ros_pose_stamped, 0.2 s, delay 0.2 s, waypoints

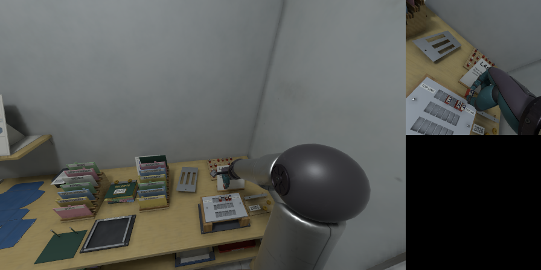R 488 -7 174, -9 -1 -100, 99 7 -9, 5, tips 15 32 124, 16 60 125, 7 45 63, -10 43 56, -22 42 51. Base. Camera 31 147 785, 84 -6 -54, -7 -100 0
pose: {position: {x: 0.4882, y: -0.0065, z: 0.1738}, orientation: {x: -0.681, y: -0.731, z: 0.033, w: 0.029}}
gripper: {position: 0.0055}
thumb: {thumb_x: 0.0155, thumb_y: 0.0318, thumb_z: 0.1237}
index: {index_x: 0.0156, index_y: 0.0597, index_z: 0.1251}
middle: {middle_x: 0.0069, middle_y: 0.0448, middle_z: 0.0627}
ring: {ring_x: -0.0100, ring_y: 0.0433, ring_z: 0.0557}
little: {little_x: -0.0218, little_y: 0.0419, little_z: 0.0509}
base: {forward: 0.0000, left: 0.0000, turn_left: 0.000}

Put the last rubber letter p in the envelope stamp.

pose: {position: {x: 0.4588, y: 0.0018, z: 0.1323}, orientation: {x: -0.684, y: -0.728, z: 0.033, w: 0.029}}
gripper: {position: 0.0000}
thumb: {thumb_x: 0.0171, thumb_y: 0.0435, thumb_z: 0.1199}
index: {index_x: 0.0177, index_y: 0.0467, index_z: 0.1208}
middle: {middle_x: 0.0068, middle_y: 0.0449, middle_z: 0.0626}
ring: {ring_x: -0.0101, ring_y: 0.0436, ring_z: 0.0555}
little: {little_x: -0.0214, little_y: 0.0419, little_z: 0.0509}
base: {forward: -0.0003, left: 0.0001, turn_left: 0.000}
